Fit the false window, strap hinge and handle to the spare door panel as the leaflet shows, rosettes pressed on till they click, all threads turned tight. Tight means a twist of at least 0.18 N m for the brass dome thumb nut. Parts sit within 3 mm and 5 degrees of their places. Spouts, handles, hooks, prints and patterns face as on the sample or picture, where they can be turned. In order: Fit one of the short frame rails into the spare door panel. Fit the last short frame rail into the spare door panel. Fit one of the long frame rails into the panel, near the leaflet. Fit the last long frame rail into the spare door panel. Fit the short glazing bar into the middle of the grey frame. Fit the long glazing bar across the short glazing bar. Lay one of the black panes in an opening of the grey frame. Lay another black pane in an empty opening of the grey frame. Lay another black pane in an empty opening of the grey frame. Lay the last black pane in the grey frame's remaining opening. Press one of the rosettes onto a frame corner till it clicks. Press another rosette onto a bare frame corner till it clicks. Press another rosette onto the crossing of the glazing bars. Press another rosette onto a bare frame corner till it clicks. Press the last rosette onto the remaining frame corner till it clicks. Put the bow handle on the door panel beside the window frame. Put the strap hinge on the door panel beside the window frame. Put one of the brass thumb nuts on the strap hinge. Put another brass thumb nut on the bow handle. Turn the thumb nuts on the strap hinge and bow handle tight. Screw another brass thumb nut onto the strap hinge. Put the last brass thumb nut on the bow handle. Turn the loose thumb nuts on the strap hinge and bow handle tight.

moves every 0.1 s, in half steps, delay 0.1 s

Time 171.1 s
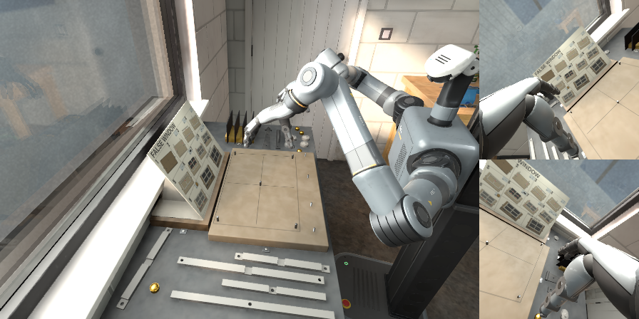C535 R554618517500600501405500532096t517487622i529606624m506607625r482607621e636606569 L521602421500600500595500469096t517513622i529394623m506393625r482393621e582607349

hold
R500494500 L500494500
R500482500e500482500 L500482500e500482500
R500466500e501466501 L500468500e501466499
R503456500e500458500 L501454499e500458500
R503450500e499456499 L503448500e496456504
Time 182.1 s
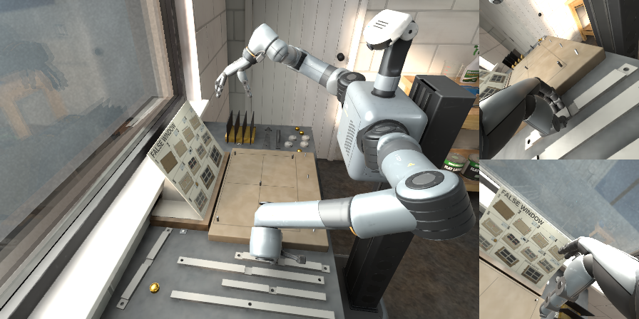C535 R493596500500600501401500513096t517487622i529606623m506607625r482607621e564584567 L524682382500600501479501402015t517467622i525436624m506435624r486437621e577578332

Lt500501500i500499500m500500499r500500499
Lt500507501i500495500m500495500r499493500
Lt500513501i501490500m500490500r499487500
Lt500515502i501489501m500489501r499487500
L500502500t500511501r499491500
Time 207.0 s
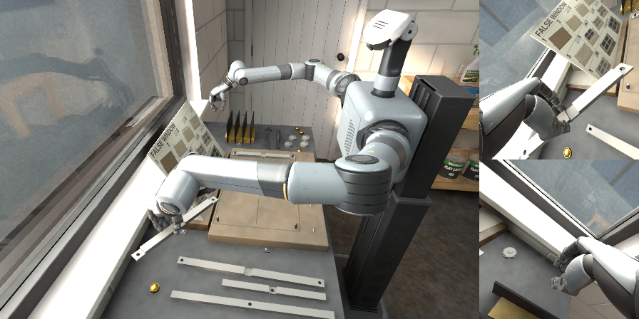C535 R472646582500600500401500514019t517529624i525564625m506564624r487540567e586599579 L454645382499600501564501423018t517480624i524444625m506446624r487448622e552578343

L545516527500538500500e505500497
L547514529500538500500t503463488m500507497r501507497
L547512529500536500500
L551516530500536497500
L554516532500536497500
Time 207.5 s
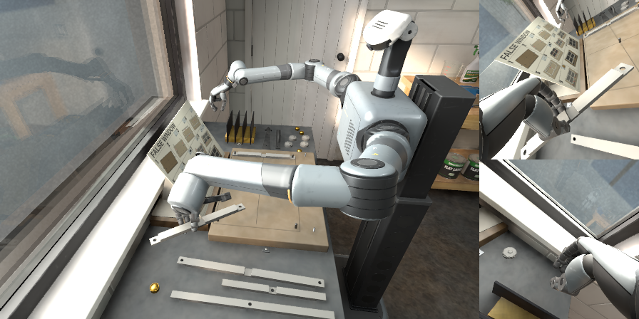C535 R472647582500600500401500514019t517529624i525564625m506564624r487540567e586599579 L467649390499600501533501405018t516480624i524444625m506446625r487448622e554578341

L558518534500536500500
L563518538500536500500
L569520540501536499500
L575522545501536499500
L579524549500534500500e508494497
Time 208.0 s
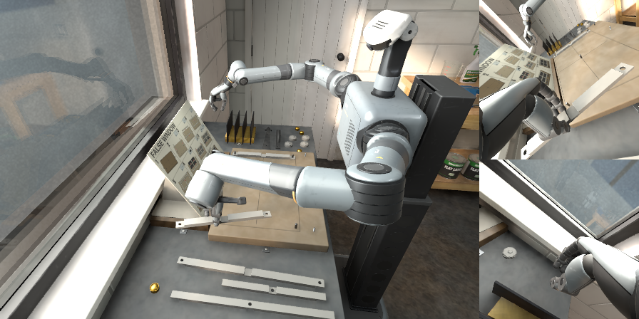C535 R472647582500600500401500514019t517529624i525564625m506564624r487540567e586599579 L485655401500600502498502400018t516480624i524444625m506446625r487448622e557579339

L583530551499530499500
L583534551500526500500
L582540547500520500500
L558538534501512499500
L535536521501506499500
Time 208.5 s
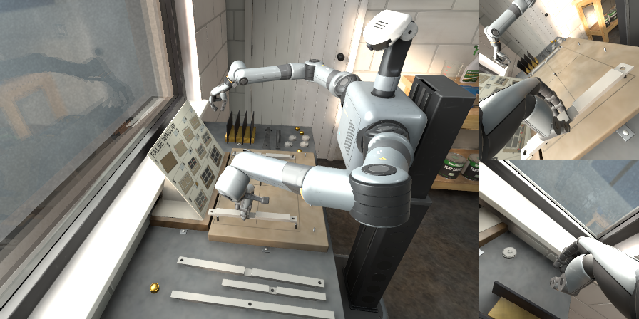C535 R472646582500600500401500514019t517529624i525564625m506564624r487540567e586599579 L506664414500600501476501403018t516480624i524444625m506446625r487448622e558580338

L515522511
L503506503
hold
hold
hold
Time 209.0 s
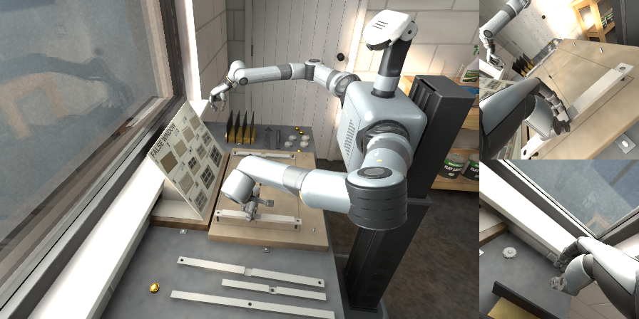C535 R472647582500600500401500514019t517529624i525564625m506564624r487540567e586599579 L508667415500600502476502403018t516480624i524444625m506446625r487448622e557581338

hold
Lr501508496
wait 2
L497506500499500499500
L493512502497500497500
L494512500
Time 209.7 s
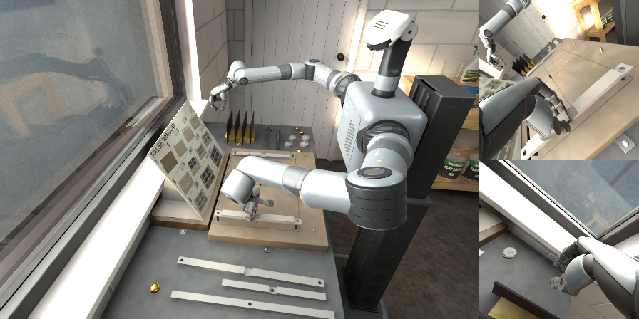C535 R472646582500600500401500514019t517529624i525564625m506564624r487540567e586599579 L508668415501600501476501403018t516480624i524444625m506446625r487448621e556581339

L497510500
L500510500
L503512500
L500514500
L500514500
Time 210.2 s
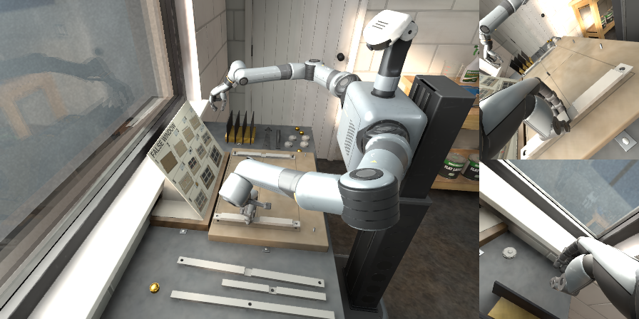C535 R472646582500600500401500514019t517529624i525564625m506564624r487540567e586599579 L507672415501600500476501403018t516480624i524444625m506446625r487448621e555583340

L500512500
L501512499
L500510497
L500508497e493498505
L501506499500498500500
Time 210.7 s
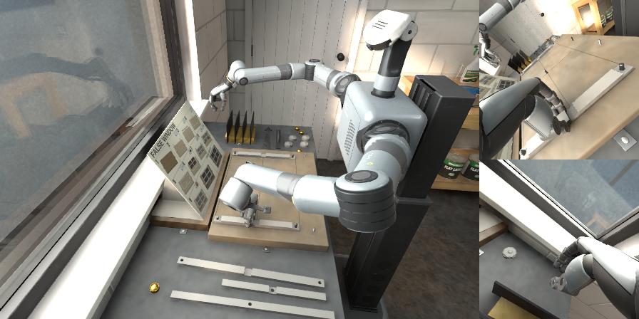C535 R472647582500600500401500514019t517529624i525564625m506564624r487540567e586599579 L507675415501600501476501403018t516479624i524444625m506446625r487448621e553583340

hold
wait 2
Lt501480496i499510496m500503499r500504498
L499500499t501500500i500501500m500501500r500501500
Lt500501500i500499500m500499500r500499500
Lt500501500i500499500m500498500r500498500
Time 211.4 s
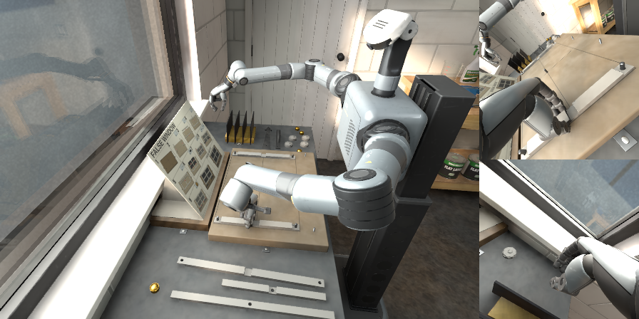C535 R472647582500600500401500514019t517529624i525564625m506564624r487540567e586599579 L507675415501600501476501403021t517482624i524443626m506445625r487447622e553583340

Lt500501499i500498499m500498499r500498500
L501500499t500502499i500498499m500497499r500497500
Lt500504499i501489499m500488500r499489500
Li502484499m500487500r499484500
Lt500499500i501488499m500488500r499488499
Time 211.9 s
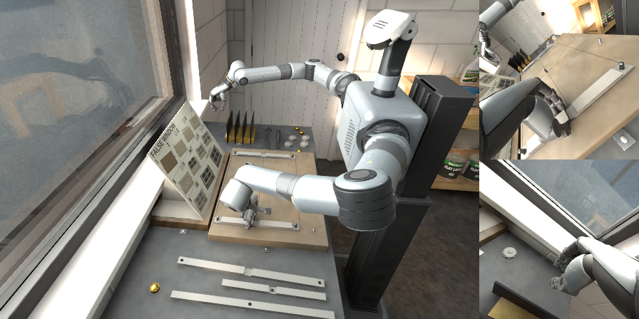C535 R472647582500600500401500514019t517529624i525564625m506564624r487540567e586599579 L507675415501600500476501403035t516485623i525433625m506434625r486437622e554583340

Lt500496500i500495500r499491499
Lt500494500
Lt500495500
L500486500
L500462500
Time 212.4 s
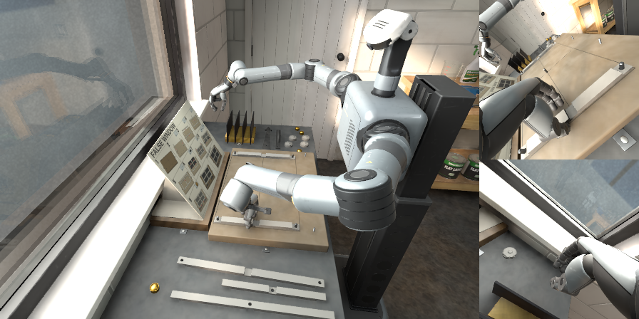C535 R471647582500600500401500514019t517529624i525564625m506564624r487540567e586599579 L507674415501600500476501403035t517480623i526428625m506428624r485428621e554583340

L498456485
L493468456
L489482428
L485492409500498500500
L485498400500496500500
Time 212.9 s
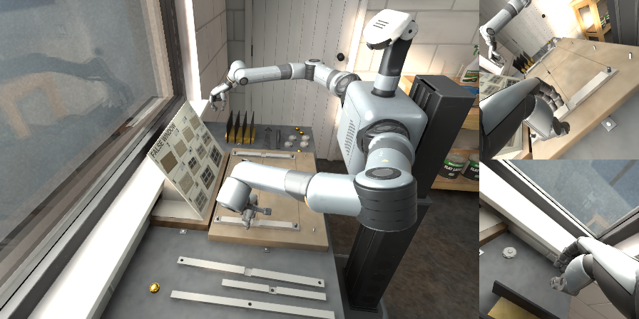C535 R472647582500600500401500514019t517529624i525564625m506564624r487540567e586599579 L505667400501600501477501403034t517479623i526428625m506428624r485428621e562580336

L486500399
L486504402500498500500
L485506400
L485508400500498500500
L485508400
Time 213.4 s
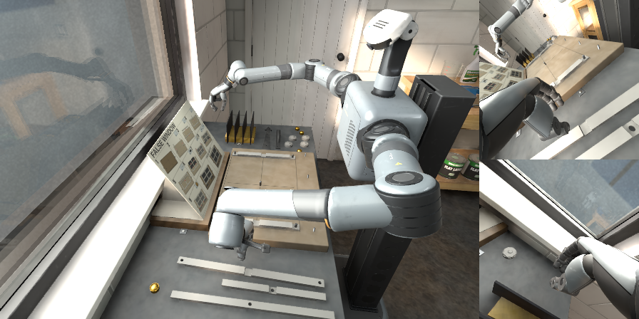C535 R472647582500600500401500514019t517529624i525564625m506564624r487540567e586599579 L501668373501600502479502402034t517479623i526428625m506428624r485428621e568580334

L485510400500498500500e492502503
L486512402
L485512403497498500500
L486516402497496500500
L486518402
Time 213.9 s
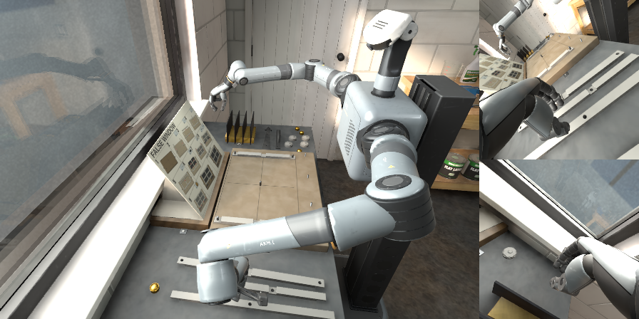C535 R472647582500600500401500514019t517529624i525564625m506564624r487540567e586599579 L497671345500600501482501402034t517479623i526428625m506428624r485428621e564583334

L486520404500498500500
L487522419
L491524444499498501500
L494518468
L498506487
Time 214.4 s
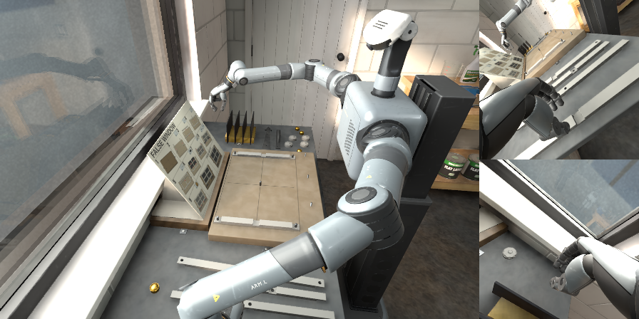C535 R471647582500600501401500514019t517529624i525564625m506564624r487540567e586599579 L494677326500600502483502401034t517479623i526428625m506428624r485428621e556592337

hold
hold
L500500500
hold
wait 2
L496516499
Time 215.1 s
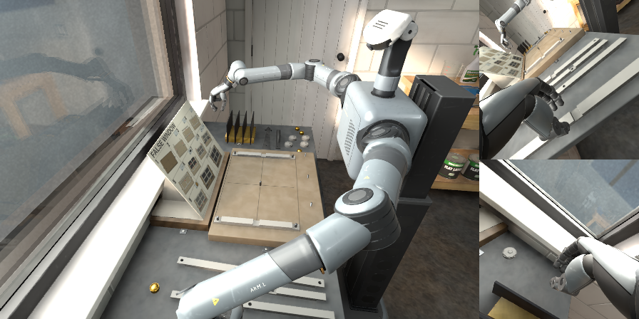C535 R472647582500600500401500514019t517529624i525564625m506564624r487540567e586599579 L494677326500600501483501401034t517479623i526428625m506428624r485428621e556592337

L493532499500498497500
L496532499
L499526499
L500518500
L500512500
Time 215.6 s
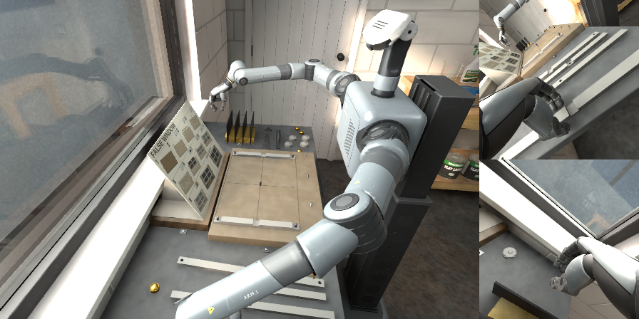C535 R471647582500600501401500514019t517529624i525564625m506564624r487540567e586599579 L493684325501600501484502401034t517478623i526428625m506428624r485428621e552597340

L500508500
hold
hold
hold
Lt500497501i500505500m500505500r500505500
hold
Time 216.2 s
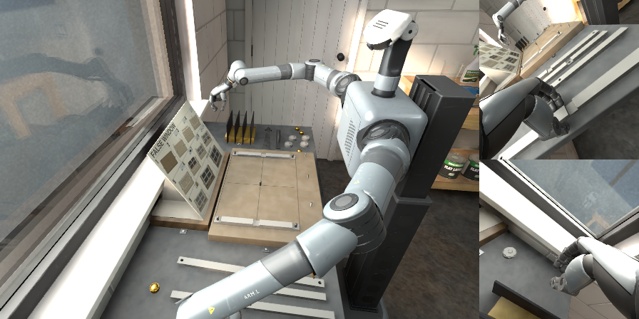C535 R472647582500600500401500514019t517529624i525564625m506564624r487540567e586599579 L493684325501600500484501401032t517478623i526429625m506429624r485428621e552597340

Lt500496500i500505500m500505500r500505500
Lt500495500i500505500m500505500r500505500
Lt500494500i500505500m500505500r500505500
Li500505500m500505500r500505500
Lt500493500i499506500m500505500r500505500
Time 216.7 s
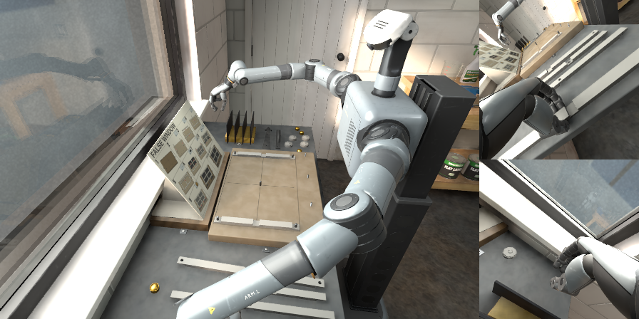C535 R472646582500600500401500513019t517529624i525564625m506564624r487540567e586599579 L493684325500600500484500401022t516476624i525436625m506437625r486437621e552597340

Lt500497499i500501500m500505500r500505500
Lt501486497i500506498m500502499r500505500
Lt503474491i499511495m500504497
Lt504464486i499516493m500507496r500504498
Lt504465487i499515494r500505498
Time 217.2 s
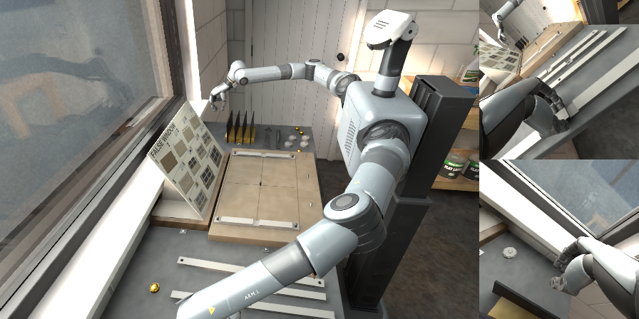C535 R472646582500600500401500514019t517529624i525564625m506564624r487540567e586599579 L493684325500600500484500401018t517474624i525438624m506439624r486440621e552597340

Li499517494
Lm500508497
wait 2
L502484504
L500462508
L499450526501492501500
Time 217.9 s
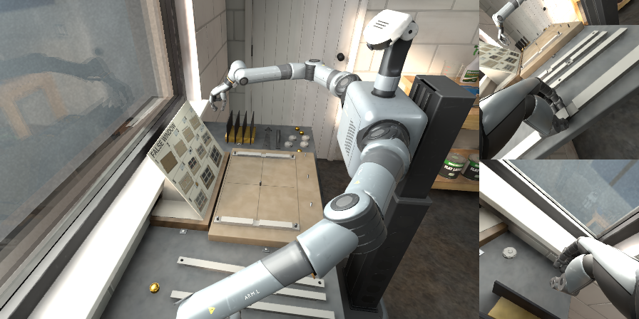C535 R472647582500600501401500514019t517529624i525564625m506564624r487540567e586599579 L493682325501600501484501401018t517473624i525438625m506439624r486441621e554595339

L499454555501482501500
L499462579500474500500
R500500500 L498470595501468499500
L496476601501466499500
L494478602501466501500
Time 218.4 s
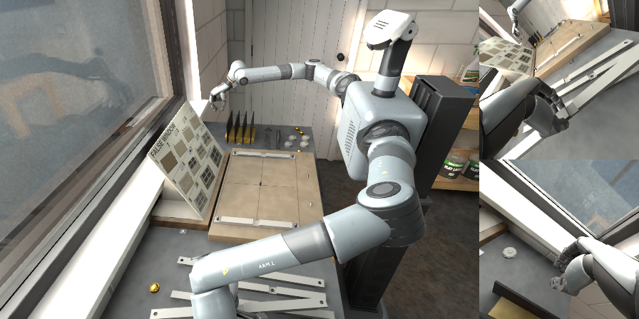C535 R472646582500600500401500514019t517529624i525564625m506564624r487540567e586599579 L493672345501600501506501400018t517473624i525438625m506439624r486441621e567583333

L496480604501466501500
R501500501 L494480605501466501500
L494482605500466500500
L496486604500466500500
L496488604500466500500
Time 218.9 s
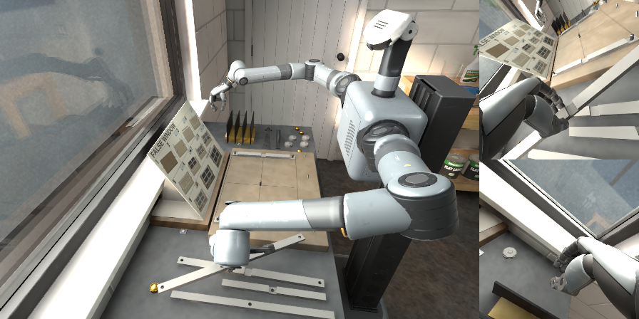C535 R472647582500600500401500514019t517529624i525564625m506564624r487540567e586599579 L491667373500600500538500407018t517473624i525438625m506439624r486441621e574579332

L494490602500466500500t503468488
L494492599501468501500
L495494598501468501500
L495494595501468501500e468510509
L497494596501468501500
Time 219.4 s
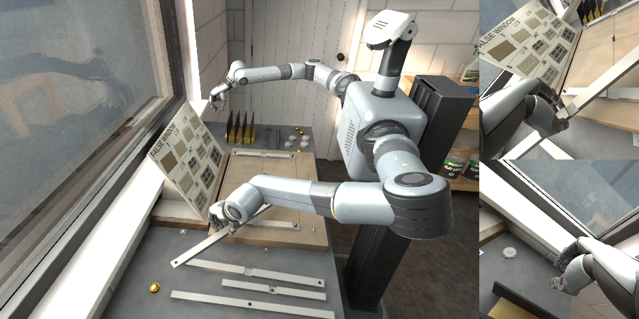C535 R472647582500600501401500514019t517529624i525564625m506564624r487540567e586600579 L489664401499600500564501423018t517473624i525438625m506439624r486441621e568580333

L494492599500468500500
L493492601500466500500
L493492604501464501500
L493490604501464501500
L494490602501464501500
